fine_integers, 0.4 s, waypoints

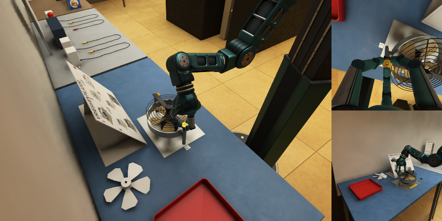R 468 239 133, 1 0 -100, 34 -94 0, 18, tips 0 -16 151, 16 9 152, -15 9 151. Base. Camera 546 717 717, -1 -69 -72, -100 5 -4
46803,23911,13253,30948,5347,129,1787,0,-1646,15132,1553,897,15190,-1499,866,15088,0,0,0

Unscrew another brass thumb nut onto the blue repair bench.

46938,23919,13357,29783,9984,-11,1753,0,-1787,15142,1653,897,15193,-1604,868,15091,11,0,-3
